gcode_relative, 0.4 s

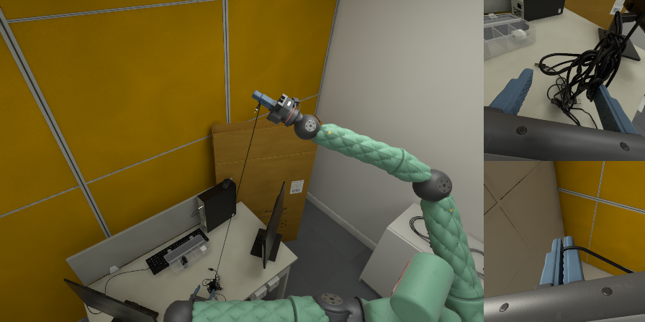R 481 594 1295, 16 88 44, 48 32 -82, 2. L 328 824 146, 94 -13 -30, -14 -99 1, 77. Camera -384 524 1702, 77 11 -63, 14 -99 1

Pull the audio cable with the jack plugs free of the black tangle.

T1 G91 G1 X0.1 Y0.0 Z0.3 A0.0 B0.0 C0.0 S0.0
T2 G91 G1 X2.8 Y-11.0 Z-27.6 A0.0 B0.0 C0.0 S76.7
